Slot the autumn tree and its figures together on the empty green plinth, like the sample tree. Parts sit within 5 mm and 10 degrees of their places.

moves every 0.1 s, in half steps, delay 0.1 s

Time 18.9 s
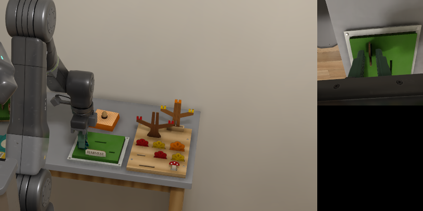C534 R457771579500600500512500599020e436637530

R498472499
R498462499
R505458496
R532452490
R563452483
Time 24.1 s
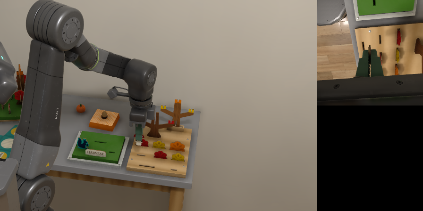C534 R498754570501600500512500599002e450635520

R412526527
R427538523
R447546516
R471544508
R490534502
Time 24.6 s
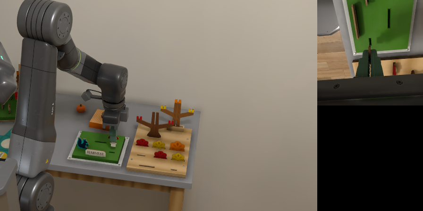C534 R481764576501600500512500599002e445636526

R500518500
hold
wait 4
R501500498
hold
hold
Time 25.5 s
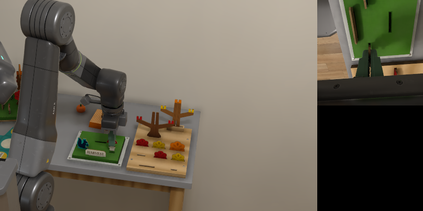C534 R481767576501600500512500599002e446637528

hold
R498504499
R498510499
R498512499
R499512497
R499516497
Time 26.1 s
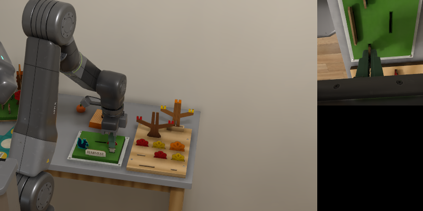C534 R481769576501600500512500599002e447638530

R498522499
R498520499
hold
hold
R498500499
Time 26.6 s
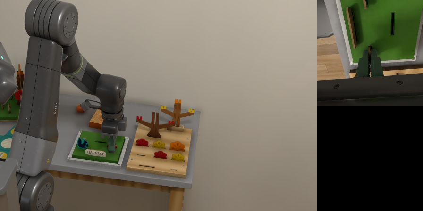C534 R481772576501600500512500599002e447639532

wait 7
R498500499500500500518
hold
hold
hold
hold
hold
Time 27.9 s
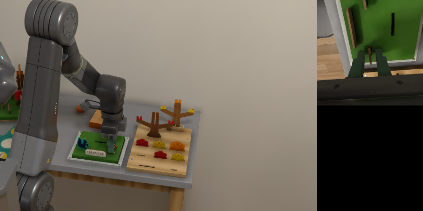C534 R481772576501600500512500599020e447639532

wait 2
R501472498
R504444500
R517426511
R535422525
R551428537
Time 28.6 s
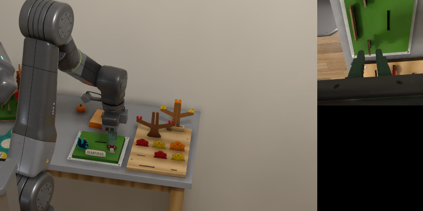C534 R483760577501600500512500599020e446635524

R562440545
R568450551
R572456553
R574466554
R574478554
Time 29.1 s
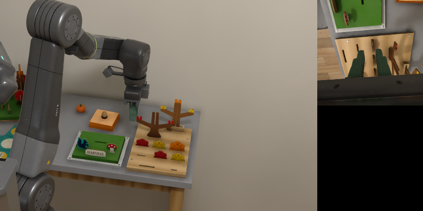C534 R499746589500600500512500599020e451638528

R567506548
R556534540
R533552524
R510554507
R496546498
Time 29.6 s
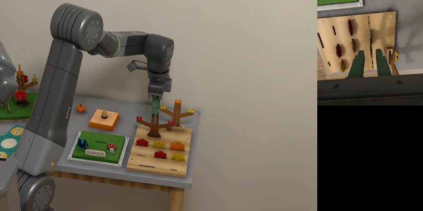C534 R515752601500600500512500599020e462647541

R496534498
R498516499
hold
hold
hold
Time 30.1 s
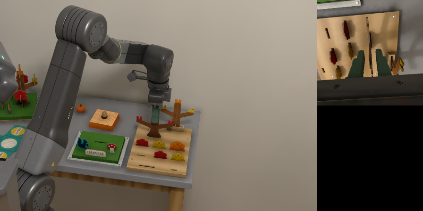C534 R515758601501600500512500599020e463648543

R498500499500500500480
hold
hold
hold
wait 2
R498484499
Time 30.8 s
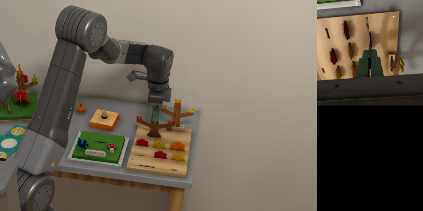C534 R515758601500600500512500599002e463649543

R498468499
R496454498
R493446496
R470442489
R442442481
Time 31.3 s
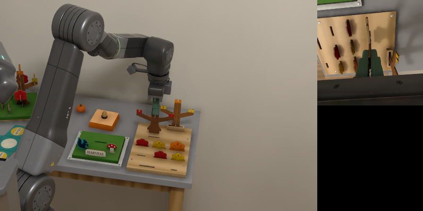C534 R514748601501600500512500599002e459644538

R416456475
R405474471
R400490471
R400498471
R401510469
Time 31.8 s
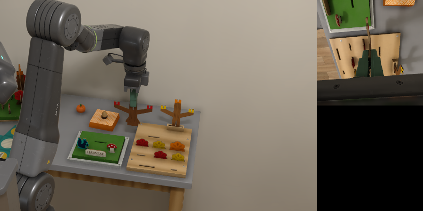C534 R491741594501600500512500599002e445636525

R405520471
R422534476
R444544482
R469544491
R488534496
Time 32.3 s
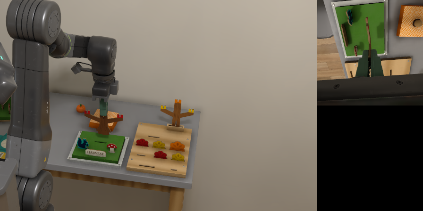C534 R471749588501600500512500599002e439634522

R499518497
hold
R501500498
hold
hold
R500504500
